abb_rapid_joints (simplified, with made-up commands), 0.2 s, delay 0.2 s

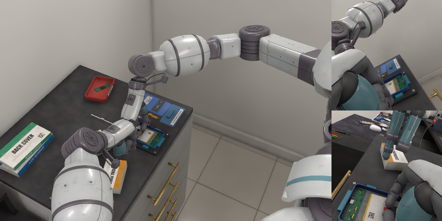R joints 90 38 -75 90 105 -68 -36, 679 -45 914, -25 3 -97, 11 99 0, 0, tips 24 43 133, 27 72 136, 9 54 85. L joints 95 50 -81 102 121 -52 -53, 648 63 976, -9 -28 -96, -3 96 -28, 0, tips 30 -55 100, 26 -60 154, 8 -54 93. Torso joints 477. Base. Camera 218 628 1911, 32 -60 -73, -88 -47 0
T_ROB_R: MoveAbsJ [89.9,38.4,-74.6,90.0,105.3,-67.7,-36.2], v10, fine, tool0;
T_ROB_R: g_MoveTo 0.0;
T_ROB_R: Set_thumb [24.4,43.4,133.3];
T_ROB_R: Set_index [27.1,71.7,135.7];
T_ROB_R: Set_middle [8.9,53.9,84.6];
T_ROB_L: MoveAbsJ [95.2,50.1,-81.1,101.6,121.5,-52.0,-53.2], v10, fine, tool0;
T_ROB_L: g_MoveTo 0.0;
T_ROB_L: Set_thumb [30.1,-54.5,99.8];
T_ROB_L: Set_index [25.8,-59.9,153.7];
T_ROB_L: Set_middle [8.0,-54.0,93.3];
Set_torso [476.7];
Set_base [0.0,0.0,0.0];

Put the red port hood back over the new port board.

T_ROB_R: MoveAbsJ [90.3,38.5,-74.3,90.4,105.5,-68.2,-35.6], v50, fine, tool0;
T_ROB_R: Set_thumb [24.7,48.4,131.2];
T_ROB_R: Set_index [27.9,66.9,133.5];
T_ROB_R: Set_middle [8.9,55.1,79.7];
T_ROB_L: Set_thumb [30.2,-55.1,99.8];
T_ROB_L: Set_index [25.7,-59.2,153.8];
T_ROB_L: Set_middle [8.9,-53.7,93.4];
Set_base [0.0,-0.1,0.0];
